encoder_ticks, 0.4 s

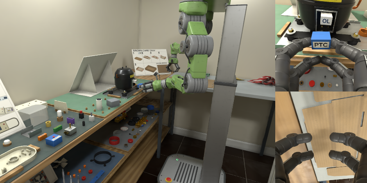R joints 58 19 63 11 143 115 -89, 367 -637 880, 0 4 -100, -99 12 0, 28, tips 18 -22 130, 18 22 130, -18 22 131, -18 -22 131. L joints -61 -50 35 99 87 71 -20, 398 56 885, 95 0 -30, 1 -100 4, 28, tips 19 21 146, 18 -22 147, -18 -6 141, -18 6 141. Torso joints 720. Base. Camera -98 1232 1248, 40 -87 -29, -91 -42 2
2703,2263,2760,2168,3677,3355,1040,28,18,-22,130,18,22,130,-18,22,131,-18,-22,131,1351,1474,2448,3180,3035,2861,1819,28,19,21,146,18,-22,147,-18,-6,141,-18,6,141,720,0,0,2048

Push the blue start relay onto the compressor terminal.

2702,2261,2762,2169,3676,3356,1040,28,19,-22,130,18,22,131,-18,22,131,-18,-22,131,1310,1516,2413,3127,2909,2904,1873,13,18,2,138,18,8,134,-18,4,136,-18,-4,136,720,0,0,2048
